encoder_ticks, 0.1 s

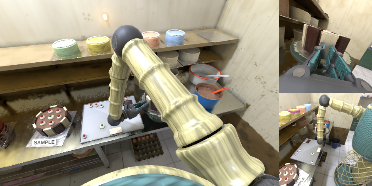R joints 109 -9 16 107 91 102 -2, 645 -246 1002, 22 -98 0, -98 -22 0, 16. Torso joints 788. Base. Camera 129 -28 1641, 69 -24 -69, -32 -95 0
3291,1947,2230,3270,3078,3211,2028,16,788,0,0,2048

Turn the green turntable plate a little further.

3291,1950,2226,3271,3075,3208,2028,15,788,0,0,2048
